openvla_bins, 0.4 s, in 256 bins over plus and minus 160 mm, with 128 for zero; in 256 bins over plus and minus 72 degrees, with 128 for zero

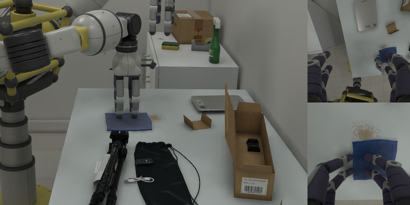R -108 30 1929, -2 95 30, 14 30 -94, 40, tips 29 -33 235, 29 33 235, -29 32 235, -29 -33 234. L 36 -324 2039, -3 94 34, -9 34 -94, 202, tips 29 117 235, 29 -117 235, -29 -117 235, -29 117 235. Camera 724, 3 -94 -35

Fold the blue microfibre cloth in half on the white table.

128 129 128 128 128 128 37 128 132 128 128 124 128 128 124 128 128 132 128 128 128 128 128 128 128 255 128 128 128 128 128 128 128 128 128 128 128 128
